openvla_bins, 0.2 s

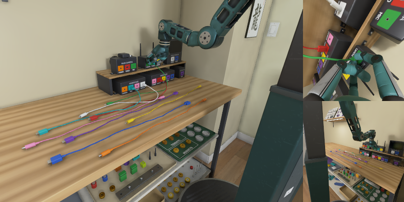R 0 -232 1038, -48 42 77, -47 -86 18, 20, tips 0 29 105, 10 6 149, -13 7 150. Base. Camera 370, 1 -91 -42

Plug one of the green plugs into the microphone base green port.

128 128 128 128 128 128 9 128 128 128 128 128 128 128 128 128 128 128 128
